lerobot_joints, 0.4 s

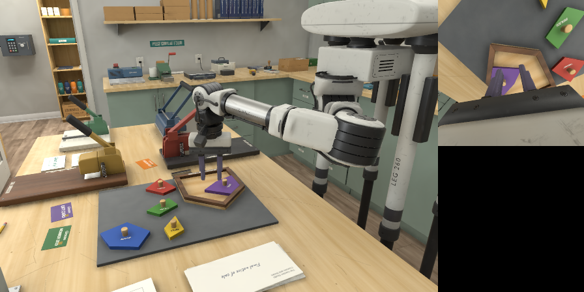R joints -57 95 80 124 80 95 47, 629 -38 89, 0 -1 -100, 91 -42 0, 34. Torso joints 637. Base. Camera 912 679 477, -37 -86 -36, -92 40 -2
{"j1.pos": -57.2, "j2.pos": 94.7, "j3.pos": 80.1, "j4.pos": 124.4, "j5.pos": 80.3, "j6.pos": 95.1, "j7.pos": 46.9, "grip.pos": 31, "t1.pos": 636.6, "forward.pos": 0.0, "left.pos": 0.0, "turn_left.pos": 0.0}

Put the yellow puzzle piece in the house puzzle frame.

{"j1.pos": -55.8, "j2.pos": 93.4, "j3.pos": 81.5, "j4.pos": 107.2, "j5.pos": 84.3, "j6.pos": 97.1, "j7.pos": 87.0, "grip.pos": 31, "t1.pos": 636.6, "forward.pos": -0.1, "left.pos": 0.1, "turn_left.pos": 0.0}
